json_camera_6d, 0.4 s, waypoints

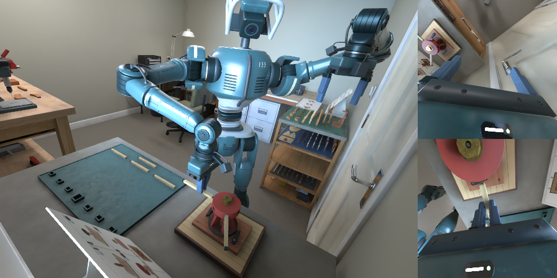R -23 161 637, -11 88 46, -57 33 -76, 9. L 402 -124 606, -10 88 46, 99 4 15, 110. Base. Camera 575, 10 -88 -46
{"right": {"position": [-0.023, 0.161, 0.637], "rotation": [0.817, 0.343, -0.463, -0.566, 0.328, -0.757], "gripper": 0.009}, "left": {"position": [0.402, -0.124, 0.606], "rotation": [-0.111, -0.469, 0.876, 0.988, 0.040, 0.147], "gripper": 0.110}, "base": [0.000, 0.000, 0.000]}

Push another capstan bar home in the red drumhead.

{"right": {"position": [-0.015, 0.164, 0.632], "rotation": [0.822, 0.342, -0.456, -0.559, 0.327, -0.762], "gripper": 0.009}, "left": {"position": [0.402, -0.124, 0.606], "rotation": [-0.111, -0.469, 0.876, 0.988, 0.040, 0.146], "gripper": 0.110}, "base": [0.000, 0.000, 0.000]}
